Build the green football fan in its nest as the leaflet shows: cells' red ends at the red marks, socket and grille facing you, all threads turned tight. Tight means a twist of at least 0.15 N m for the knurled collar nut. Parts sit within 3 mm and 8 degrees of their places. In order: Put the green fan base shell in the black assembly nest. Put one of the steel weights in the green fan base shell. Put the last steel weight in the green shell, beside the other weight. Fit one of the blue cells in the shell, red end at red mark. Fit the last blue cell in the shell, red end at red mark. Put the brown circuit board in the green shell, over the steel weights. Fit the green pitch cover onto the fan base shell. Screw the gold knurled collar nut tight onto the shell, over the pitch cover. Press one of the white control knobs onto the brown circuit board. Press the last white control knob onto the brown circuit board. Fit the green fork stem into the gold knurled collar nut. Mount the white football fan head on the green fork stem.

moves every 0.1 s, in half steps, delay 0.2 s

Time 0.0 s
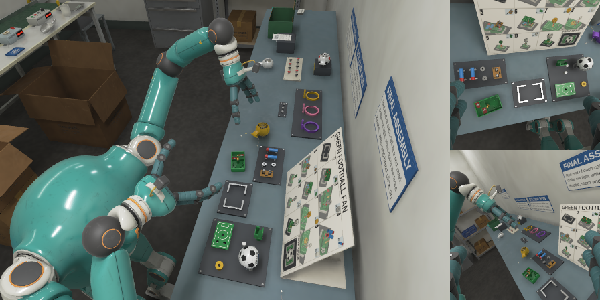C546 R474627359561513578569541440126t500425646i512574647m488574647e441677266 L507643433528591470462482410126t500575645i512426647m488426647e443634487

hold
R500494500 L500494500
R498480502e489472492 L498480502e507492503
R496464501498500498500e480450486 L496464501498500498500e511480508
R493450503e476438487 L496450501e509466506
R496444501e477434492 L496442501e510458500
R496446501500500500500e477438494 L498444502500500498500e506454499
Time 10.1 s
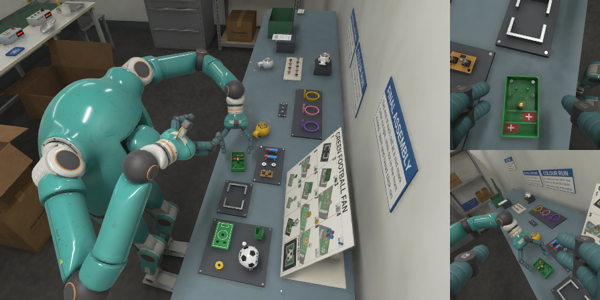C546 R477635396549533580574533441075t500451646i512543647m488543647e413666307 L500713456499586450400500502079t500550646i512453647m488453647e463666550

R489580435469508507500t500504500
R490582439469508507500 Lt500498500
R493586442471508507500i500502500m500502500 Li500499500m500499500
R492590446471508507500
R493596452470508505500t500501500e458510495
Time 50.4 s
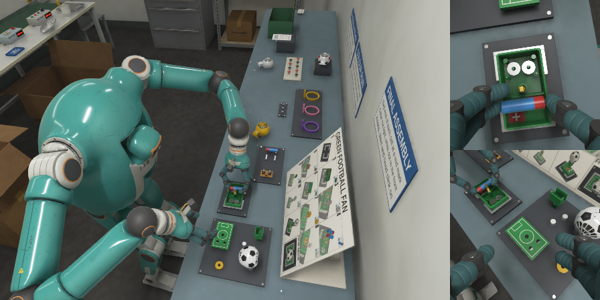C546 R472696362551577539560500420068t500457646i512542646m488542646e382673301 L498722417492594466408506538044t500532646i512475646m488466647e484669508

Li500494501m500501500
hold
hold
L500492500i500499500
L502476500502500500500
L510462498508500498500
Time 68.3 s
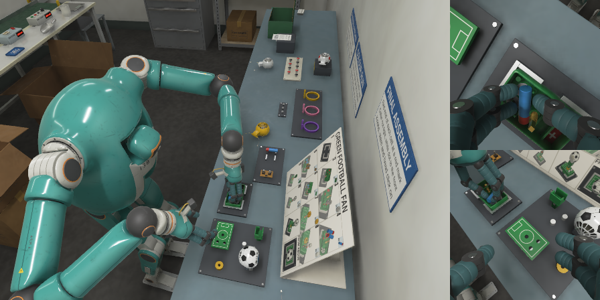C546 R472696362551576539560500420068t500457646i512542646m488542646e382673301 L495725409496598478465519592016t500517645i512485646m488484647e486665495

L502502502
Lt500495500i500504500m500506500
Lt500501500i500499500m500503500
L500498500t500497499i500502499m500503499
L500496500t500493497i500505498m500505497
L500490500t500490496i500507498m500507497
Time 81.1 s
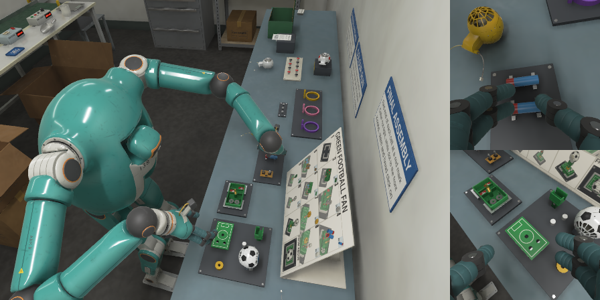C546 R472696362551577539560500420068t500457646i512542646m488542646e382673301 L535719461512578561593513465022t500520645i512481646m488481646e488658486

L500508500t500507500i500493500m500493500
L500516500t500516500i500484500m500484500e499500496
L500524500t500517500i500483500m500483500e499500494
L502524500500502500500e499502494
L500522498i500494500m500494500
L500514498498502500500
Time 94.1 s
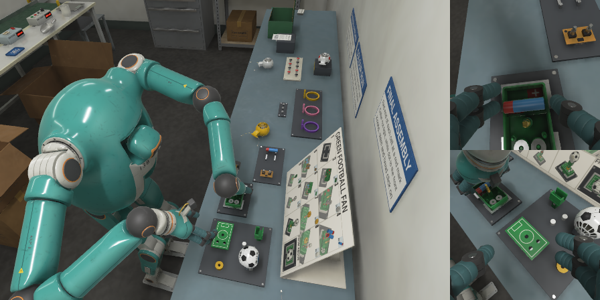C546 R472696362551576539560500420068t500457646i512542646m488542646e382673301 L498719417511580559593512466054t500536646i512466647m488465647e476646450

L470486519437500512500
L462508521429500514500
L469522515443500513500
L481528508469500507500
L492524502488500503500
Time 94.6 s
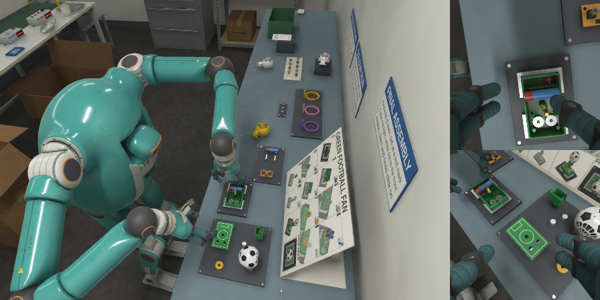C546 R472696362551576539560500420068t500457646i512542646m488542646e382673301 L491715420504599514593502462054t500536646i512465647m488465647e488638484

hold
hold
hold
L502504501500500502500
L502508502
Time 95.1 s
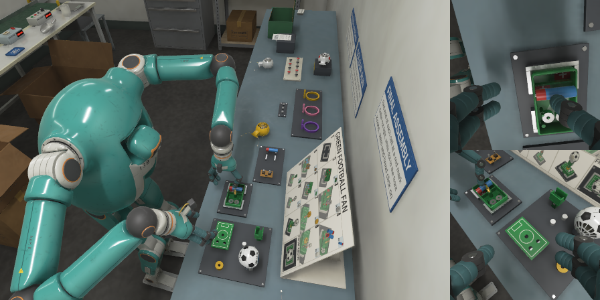C546 R472696362551576539560500420068t500457646i512542646m488542646e382673301 L489719420501600500593499462054t500536646i512465647m488465647e489642493

L504510501
L504510499
L504518499
L504524501t500501500
L502528502
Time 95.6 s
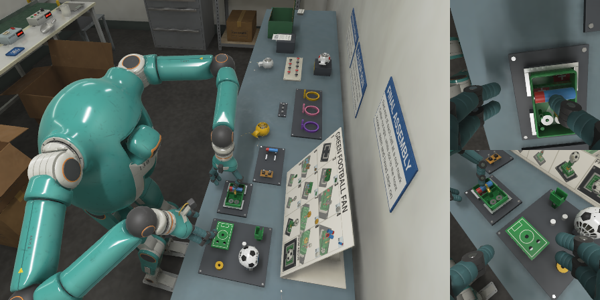C546 R472696362552576539560500420068t500457646i512542646m488542646e382673301 L490720420500600499593499462053t500535645i512465647m488465647e489643493

L502530502
L502524502t500502501
hold
L497520505503500505500t500505503
Lt500506503
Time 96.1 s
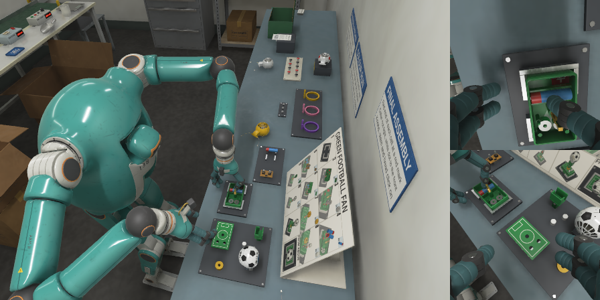C546 R472696362551577539560500420068t500457646i512542646m488542646e382673301 L491723420502600499593497462051t500533644i512465647m488465647e489644492

L499518504t500506503
L499504504t500507503
L504488507t500507503
L527478527t500507502
L548470548t500501500
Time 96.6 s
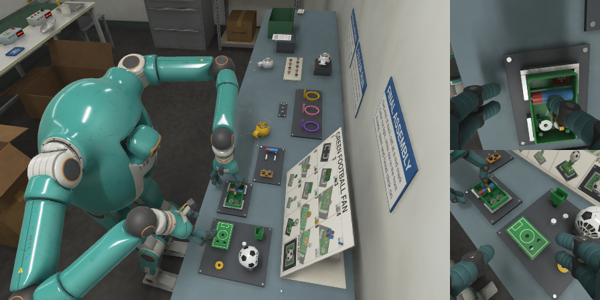C546 R472697362551577539560500420068t500457646i512542646m488542646e382673301 L490723420502600499593498462052t500534645i512465647m488465647e489644492

L560476566t500497499
L568484575504500501500t500496498
L573492576512500499500
L572496572522500497500
L570498572529500493500
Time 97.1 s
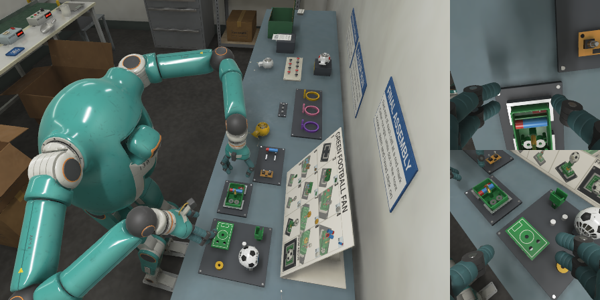C546 R472696362552576539560500420068t500457646i512542646m488542646e382673301 L503717434500600501593500462055t500537646i512465647m488465647e488641504

L570498572533500492500
L570502572539500493500
L571506570543500492500
L571508568545500490500
L564510563545502490500
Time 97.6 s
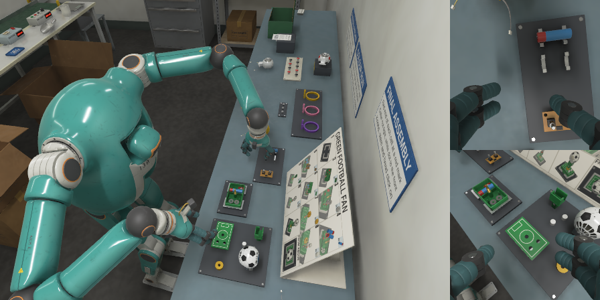C546 R472696362552576539560500420068t500457646i512542646m488542646e382673301 L522716455504596528593507463054t500536645i512465647m488465647e488639503

L546514547537502491500
L529516528527500494500
L513510513516500496500
hold
hold
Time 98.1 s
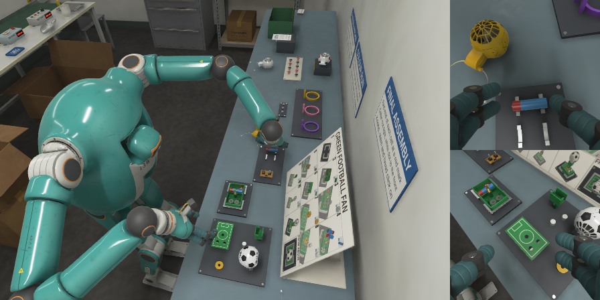C546 R472696362551577539560500420068t500457646i512542646m488542646e382673301 L536719470510580559593513467054t500536645i512465647m488465647e489643490

hold
hold
L500502500
L500504500
L500504500
hold
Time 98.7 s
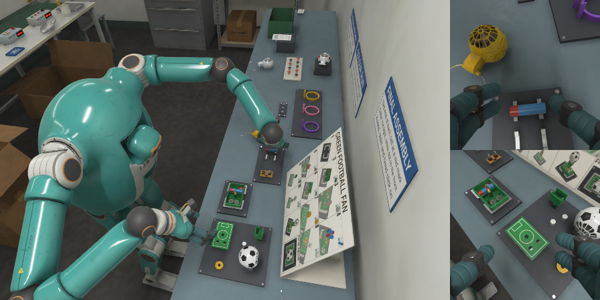C546 R472696362551576539560500420068t500457646i512542646m488542646e382673301 L537719471511578561593513467054t500536645i512465647m488465647e489644489

hold
L502512498498502500500t500502500i500498500m500498499
L501524496
L501528496
L502524498m500499500
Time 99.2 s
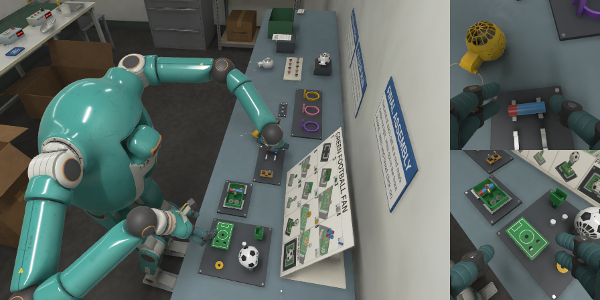C546 R472696362551576539560500420068t500457646i512542646m488542646e382673301 L537721470511579560593513466055t500537645i512465647m488464647e489645489

L500518500
L500514500500500498500
hold
L500504500
hold
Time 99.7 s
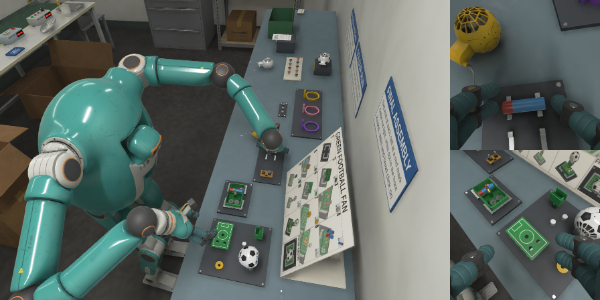C546 R472696362551576539560500420068t500457646i512542646m488542646e382673301 L537726470511579560593512466058t500538645i512464647m488463646e489648488

hold
hold
hold
L500498500
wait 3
Lt500495500i500505500m500508500
Lm500510500
Lt500495500i500505500m500505500
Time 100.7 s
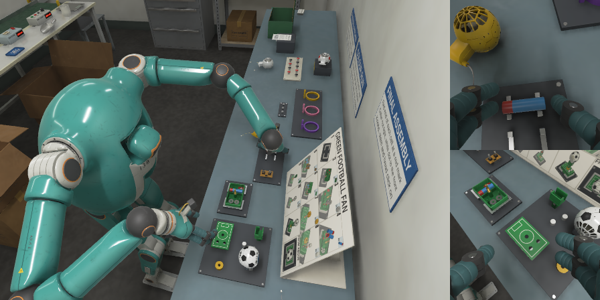C546 R472696362551577539560500420068t500457646i512542646m488542646e382673301 L537726470512579560593512466058t500538645i512464647m488463646e489648488

Lt500495500i500505500m500505500
Lt500500501i500505500m500500501
Lt500497499i500502499m500503499
Lt500493499i500504499m500507499
Lt500489497i500506498m500510497
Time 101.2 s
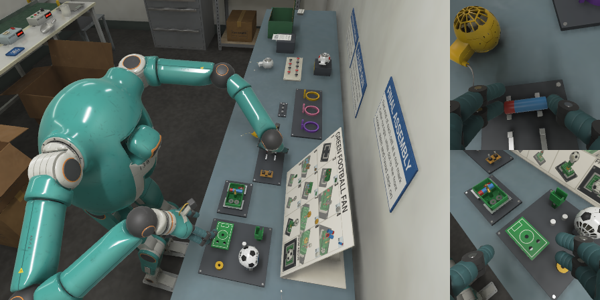C546 R472696362551577539560500420068t500457646i512542646m488542646e382673301 L537726470512579560593512466046t500533646i512471647m488469647e489648488

L500492500i500505499m500509498
L498476498t500489498i500506499m500512498
L495464495494516501500
L487464489485540506500m500514497e501444559
L477470481476562512500i500502500m500516497e496440581
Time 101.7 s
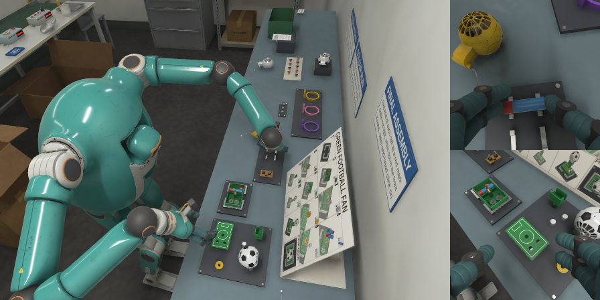C546 R472696362551577539560500420068t500457646i512542646m488542646e382673301 L537723470512579560593512464039t500529645i512477645m488469647e489647488

L469474472473576516500e490450589
L468478466474582520500t500492498m500513497e486462581
L462484461479584523500t500493498i500499500m500512497
L464486459485586522500t500494499i500498501m500511498
L463488455490586519500t500495499i500497501m500510498
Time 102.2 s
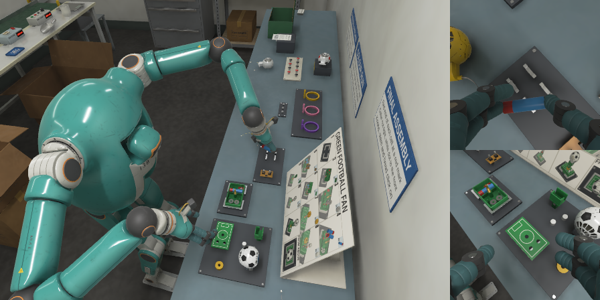C546 R472696362551576539560500420068t500457646i512542646m488542646e382673301 L531716462529592526550509414038t500529645i512480645m488469647e487634508

L461492454493588516500
L460494452499590513500
L460494452499592506500m500511498e497494505
L458498452500590500500
L458498452496590493500t500493499i500501500m500512498
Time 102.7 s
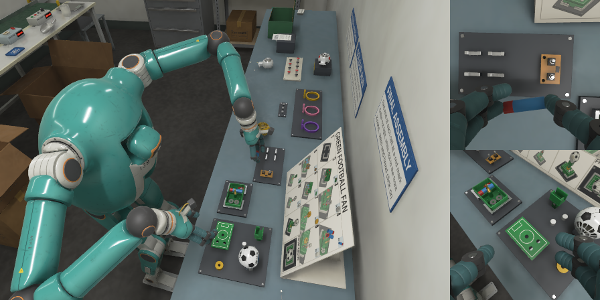C546 R472696362551577539560500420068t500457646i512542646m488542646e382673301 L520713448524597497469505405040t500530645i512477646m488469647e485632517

L458502452491590490500
L461502454487588487500
L461504454480588484500m500510498e493514522
L463506455475584487500t500495499i500499500m500509498e493518524
L466508461473578490500t500496499i500498500m500508498
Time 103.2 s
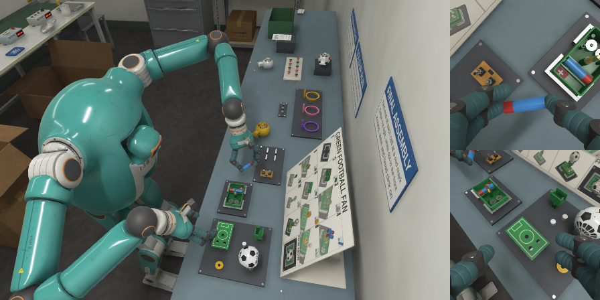C546 R472696362551576539560500420068t500457646i512542646m488542646e382673301 L509713435520594471409507459039t500530646i512478646m488469647e484633519

L471512464472572494500t500497499i500497500
L478512466472566496500t500496499e496564517
L481516472475558498500t500493499i500501500m500510498e496580511
L485518481484538500500t500489497i500504499m500512497e498560500
L491516488492516500500t500488497i500505499m500513497e501530494
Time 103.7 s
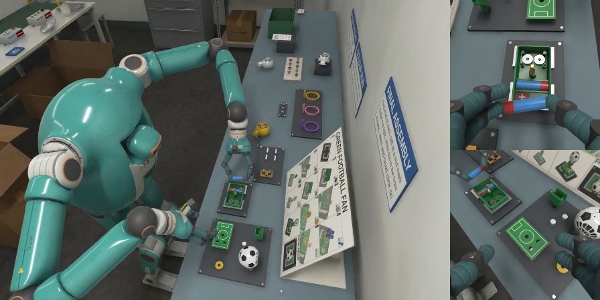C546 R472696362552576539560500420068t500457646i512542646m488542646e382673301 L501716424496582443403511523041t500531646i512475646m488470647e483643525

L494508493
Lt500491498i500501500m500512498
Lt500492498
Lt500493499i500499501m500511498
Lt500494499i500498501m500510498
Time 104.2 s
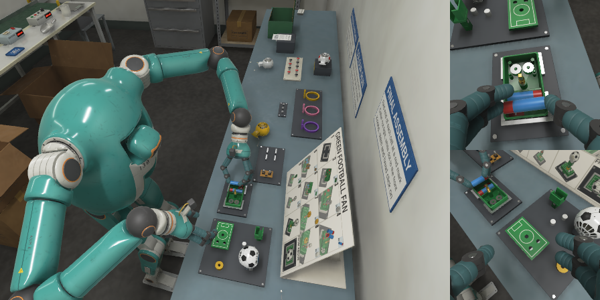C546 R472696362551577539560500420068t500457646i512542646m488542646e382673301 L499719421489578439407513534038t500529645i512480645m488469647e483651524

L503502503500502498500t500495499i500498500
L503504505499504494500t500495499i500498500m500509498
L501506504t500496499i500498500
L500508500
L500510498t500494499m500511498
L500510500t500491498i500502499m500513497
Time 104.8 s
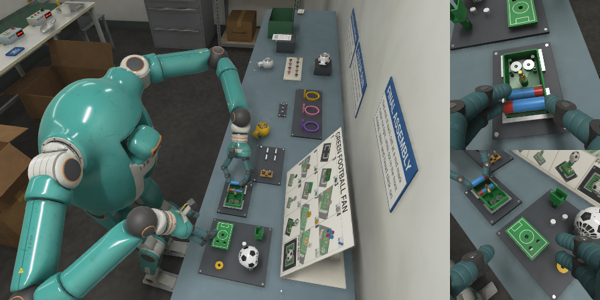C546 R472696362551577539560500420068t500457646i512542646m488542646e382673301 L499719422490578439408516535040t500530646i512477646m488469647e482651525

L500510500t500490498i500503499m500514497
L500510500
hold
Lt500491498m500512497
Lt500492498i500499500m500511497
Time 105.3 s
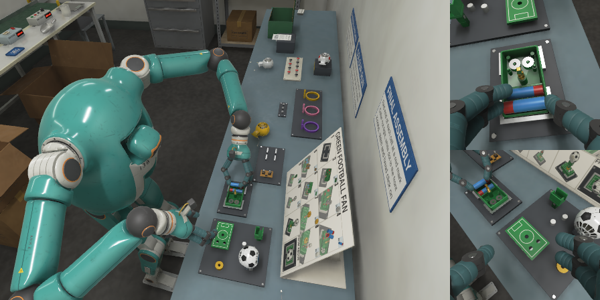C546 R472696362551577539560500420068t500457646i512542646m488542646e382673301 L499722422490578439408516535038t500530646i512479645m488470647e482653525

Lt500493499m500510498
Lt500496499m500507499
Lt500499500i500501500m500502500
Lt500501500i500499500m500499500
Lt500502500i500498500m500498500
Lt500504500i500496500m500497500
Lt500505500i500494500m500496500
Lt500506500i500490501m500496500
Lt500505500i500491502m500499500
Lt500501500i500493501
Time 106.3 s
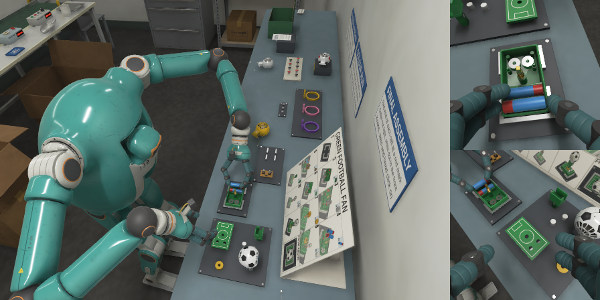C546 R472696362551577539560500420068t500457646i512542646m488542646e382673301 L499722422490578439408516535046t500533646i512475645m488466647e482653525

L500500500i500496501
L500496500502500500500m500501499
L502482500504500499500
L505466497512500497500
L518458488537500493500
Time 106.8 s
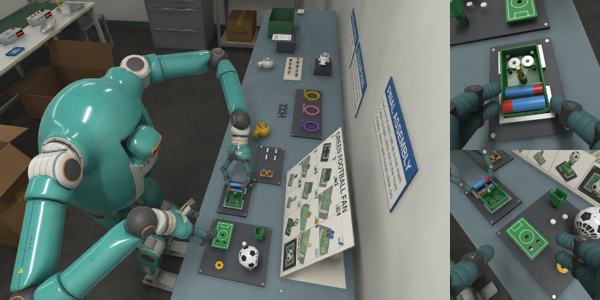C546 R472696362551577539560500420068t500457646i512542646m488542646e382673301 L499722422490579439408516535054t500537646i512466647m488465647e483653525

L530464481563500490500
L541484474579500486500e530426337
L540512476575500487500e514456330
L527526485551500490500
L513530495525500494500
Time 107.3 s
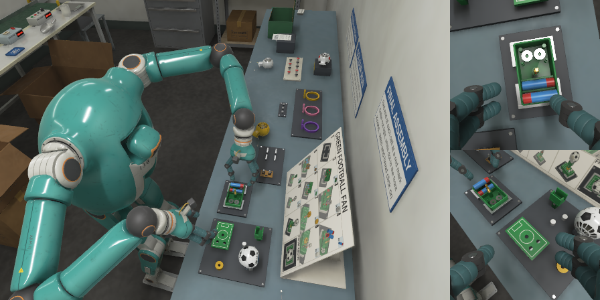C546 R472696362551577539560500420068t500457646i512542646m488542646e382673301 L505715419496597476408506540054t500536646i512466647m488465646e488638503

L504526501510500498500
L502518500
L500520500
L498528500
L496532501
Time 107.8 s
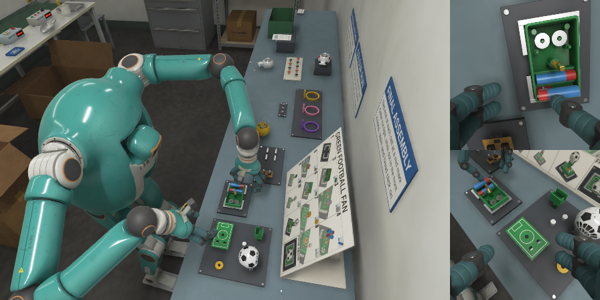C546 R472696362552577539560500420068t500457646i512542646m488542646e382673301 L509720418500600500409500540054t500537645i512466647m488465646e488638485

L496532501
L496532501
hold
hold
Lt500501503
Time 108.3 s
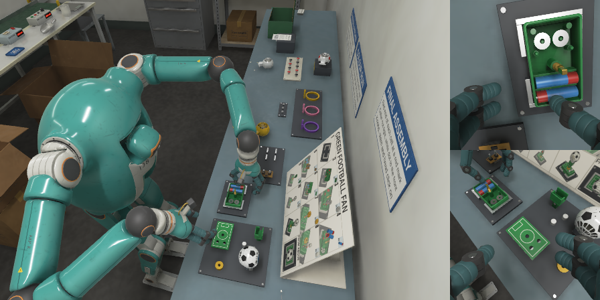C546 R472696362551577539560500420068t500457646i512542646m488542646e382673301 L508723418498600501409498540053t500535644i512466647m488465646e488640484

hold
L501528504
L501530506t500502503
L501532506
Lt500503503
L501534506
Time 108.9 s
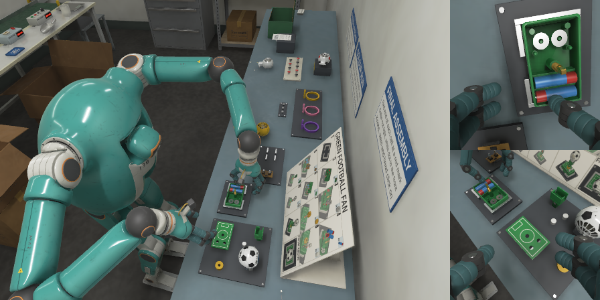C546 R472697362551577539560500420068t500457646i512542646m488542646e382673301 L508723418497600501409497541052t500535645i512466647m488465646e488640484

hold
Lt500503502
hold
L499532504
L499516502t500504502
L498502500498500492500
L497498497506500488500
L494498493515502486500
L494500491520502487500t500502500
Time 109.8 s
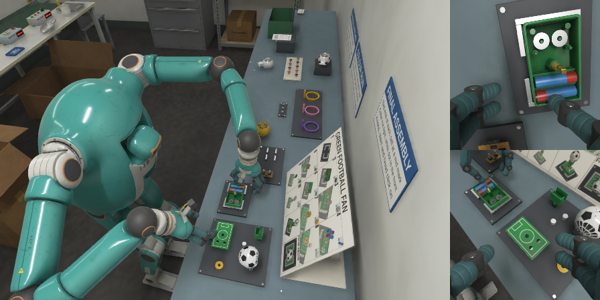C546 R472697362551577539560500420068t500457646i512542646m488542646e382673301 L508722418498600502408497540053t500535647i512466647m488465646e489640484

L496502493518500490500t500500499
L497512497t500498498
L500520500
L498526502500500500500t500497499
L499532504
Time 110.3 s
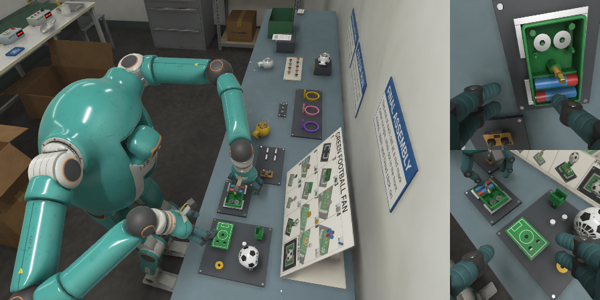C546 R472696362552576539560500420068t500457646i512542646m488542646e382673301 L507722416507598516409500540056t500539647i512466647m488465646e487638475

Lt500497500
L500530502
hold
hold
L500512502t500498502
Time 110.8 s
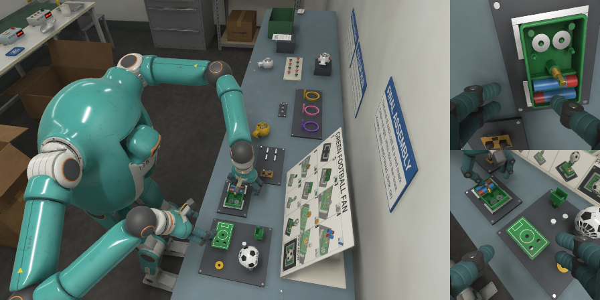C546 R472696362552576539560500420068t500457646i512542646m488542646e382673301 L507723417505598517409498540054t500537644i512466647m488465646e486639474

L503494505495500495500
L516472517481500496500t500498502
L532456532464500502500
L548458555446500508500t500501500
L562476572435500513500
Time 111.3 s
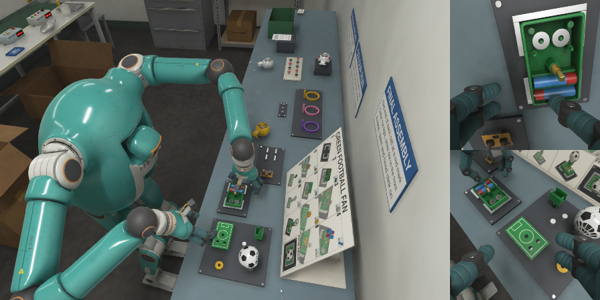C546 R472696362551576539560500420068t500457646i512542646m488542646e382673301 L508721418505599512409500540053t500535646i512466647m488465646e488637479

L571492576433502513500e480542661
L568502571439502510500
L549512552454500506500
L528518533474500504500
L513512513488500501500
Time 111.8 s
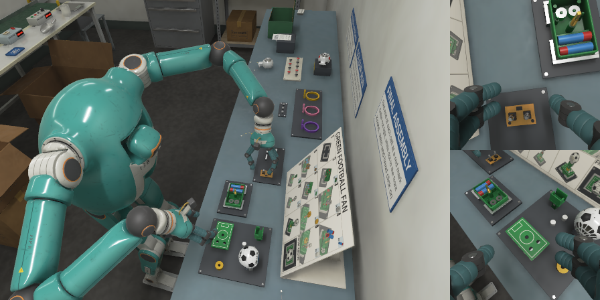C546 R472696362552576539560500420068t500457646i512542646m488542646e382673301 L524714434496591458408514537053t500536646i512466647m488465646e485643518

L505506503
hold
hold
hold
hold
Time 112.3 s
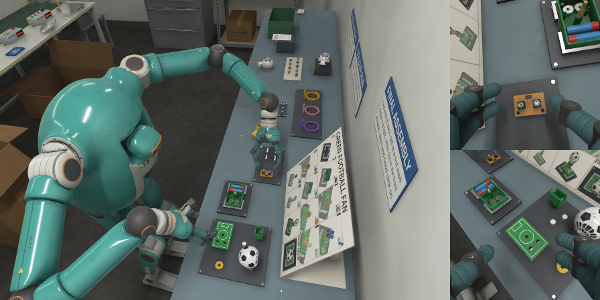C546 R472696362552576539560500420068t500457646i512542646m488542646e382673301 L528716439496585447408517535053t500536646i512466647m488465646e483649524

hold
L498504498
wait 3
L500514500500500502500t500495500i500504500m500504501
L500526502i500505500
L500530502t500495500i500505500m500505500
